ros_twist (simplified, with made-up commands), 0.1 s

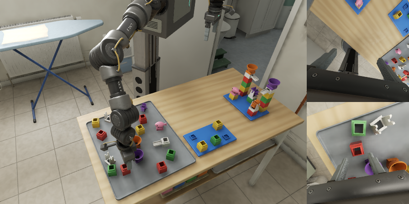R 269 -741 82, -1 1 -100, -83 56 1, 54. L 316 -12 412, 0 0 -100, 0 -100 0, 110. Base. Camera 657 -1144 953, -39 62 -68, 85 53 1

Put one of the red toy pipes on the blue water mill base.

right_twist: {linear: {x: -0.007, y: -0.006, z: 0.004}, angular: {x: 0.00, y: 0.00, z: 0.00}}
right_gripper: {position: 0.054}
left_twist: {linear: {x: 0.000, y: 0.000, z: 0.000}, angular: {x: 0.00, y: 0.00, z: 0.00}}
left_gripper: {position: 0.110}
cmd_vel: {linear: {x: 0.000, y: 0.000}, angular: {z: 0.00}}
